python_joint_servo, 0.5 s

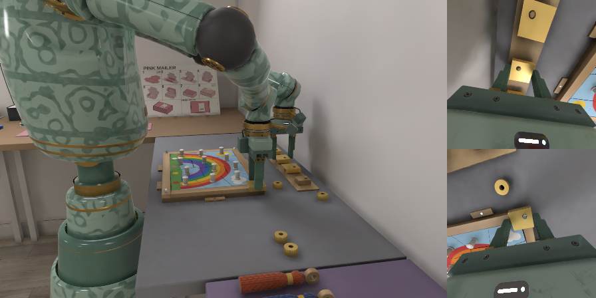R joints 75 34 -105 97 91 -79 92, 420 -160 35, -1 -1 -100, 0 -100 1, 50. L joints 72 -4 -95 34 103 -81 -26, 555 36 31, -1 -1 -100, -100 -1 1, 44. Torso joints 373. Base. Camera 221 -924 357, 15 95 -29, 99 -16 -1
right.servo_j([1.302, 0.594, -1.839, 1.691, 1.588, -1.382, 1.609])
right.gripper.move(0.050)
left.servo_j([1.255, -0.067, -1.659, 0.596, 1.798, -1.421, -0.447])
left.gripper.move(0.044)
torso.move(0.373)
base.move(0.000, 0.000, 0.000)

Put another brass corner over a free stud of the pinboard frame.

right.servo_j([1.332, 0.600, -1.835, 1.717, 1.619, -1.410, 1.601])
left.servo_j([1.286, -0.010, -1.659, 0.719, 1.807, -1.459, -0.352])
left.gripper.move(0.034)
